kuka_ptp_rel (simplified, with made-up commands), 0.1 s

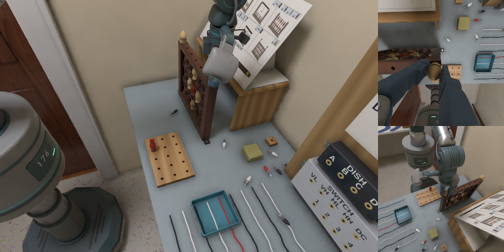R joints -10 47 63 0 70 -169, 712 117 293, -1 -1 -100, -2 -100 1, 26. Torso joints 269. Camera 591 -421 690, 6 67 -74, 100 -6 4

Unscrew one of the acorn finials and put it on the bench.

PTP_REL {A1 -0.04, A2 -0.26, A3 0.50, A4 -0.18, A5 -0.58, A6 -0.31}
GRIP(40.0)
